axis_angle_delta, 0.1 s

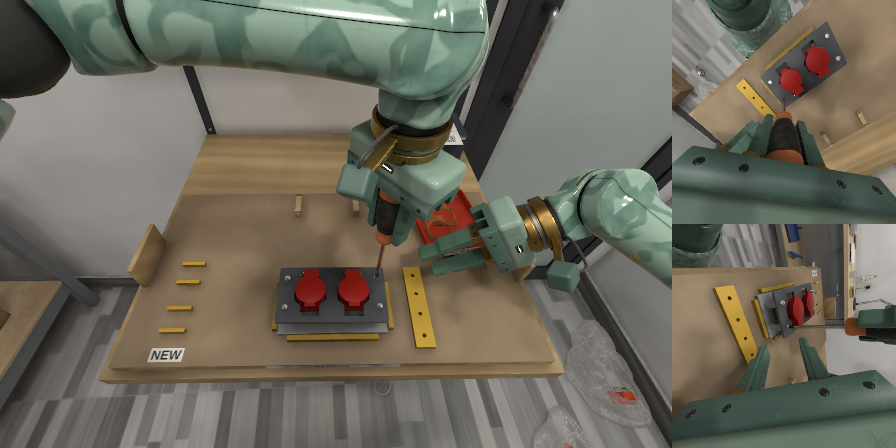R 400 -145 119, -1 82 -57, -2 57 82, 42. L 397 -65 203, 1 1 -100, 77 64 2, 31. Base. Head 0 50. Camera 151 0 497, 64 0 -77, 0 -100 0

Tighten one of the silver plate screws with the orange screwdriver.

right position: 0.0 0.0 0.1
left position: 0.0 0.0 -0.3; rotation: 0.00 0.02 -1.00 31.0; gripper: 0.0
base: 0.0 0.0 0.0
